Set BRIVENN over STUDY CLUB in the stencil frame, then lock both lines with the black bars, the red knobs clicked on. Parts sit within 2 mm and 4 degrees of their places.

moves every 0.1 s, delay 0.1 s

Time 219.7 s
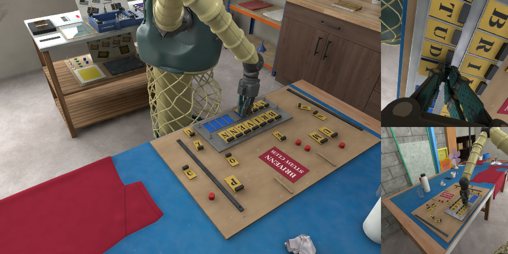C540 R563699517495599489555494416012e492553491

R500503501
R500502503
R501501505
R501502503503500498500
R500503501507500496500e478514488
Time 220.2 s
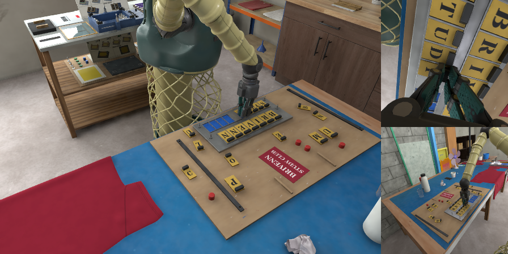C540 R564700518496599491554494416012e492554490

R499504500508500496500
R499504500506500497500
R500503500503500498500
hold
hold
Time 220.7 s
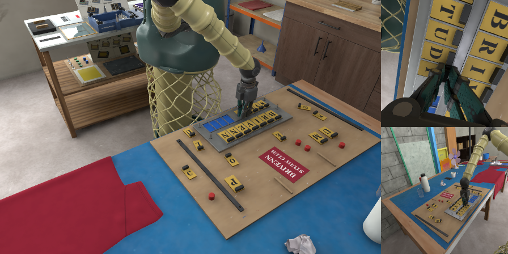C540 R563701517501600499554499416012e484559486

R500501501500500500510
hold
hold
R500501501
hold
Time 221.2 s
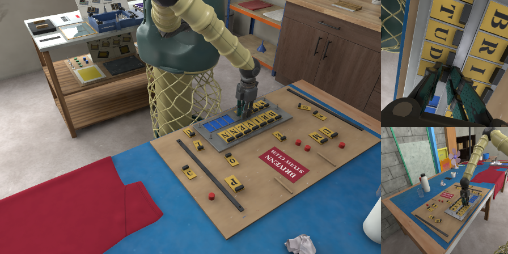C540 R563701517501600499554499416021e484559486

hold
R500497501
R500493500
R498488498
R495485494500500500504e479498501
R487486484e467502499
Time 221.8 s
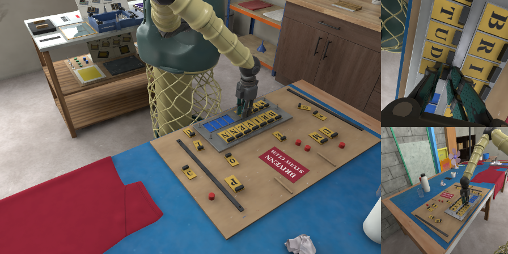C540 R562696516501600499554499416024e478557487

R478490474e457505499
R470494464e448510499
R464498457500499501500e443515499
R461499454e442517501
R461500452e443519504
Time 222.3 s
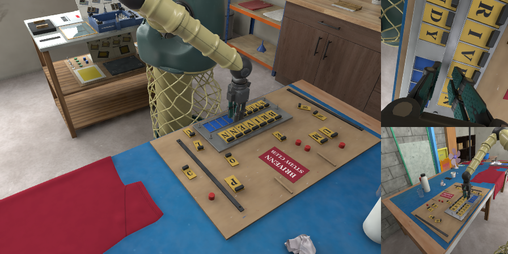C540 R547693498501600500555499416026e449564486

R461500453e447520506
R461500453e451520508
R460500452499499501500e456518510
R460500452e461516511
R460500452e468516510
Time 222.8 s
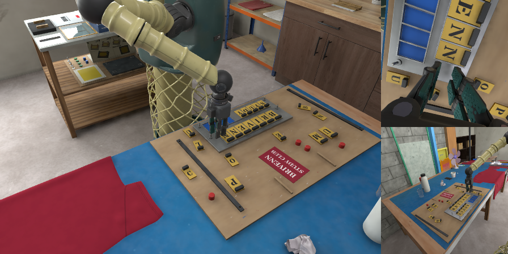C540 R526694472501600500556500417026e421576491

R461500453e481500511
R461500454e504471512
R463499455499499501500e521455511
R469500462e526463506
R476501471e522475503
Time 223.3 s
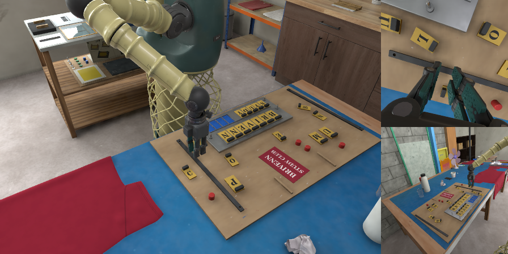C540 R505694446501600501557500418026e422565496

R485502483e517486500
R493502491499500501500e511493499
R497502496e506497499
hold
hold
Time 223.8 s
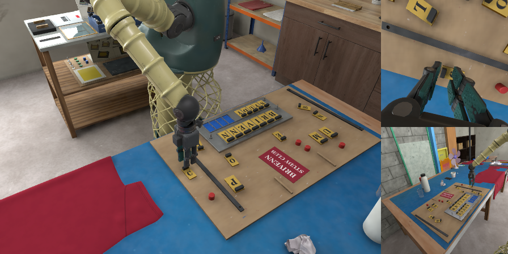C540 R499696439500600500557500418026e427561496

hold
hold
hold
R501498501
R501498501
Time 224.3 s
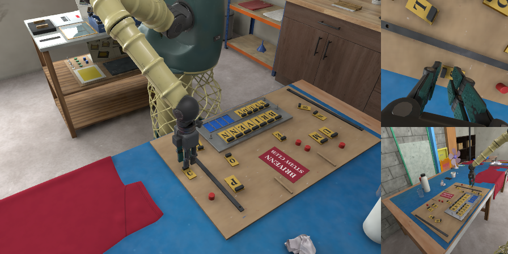C540 R499695439500600500557500418026e427560496

hold
hold
R500505501e505499498
R499511500e511497496
R500515500e517496494
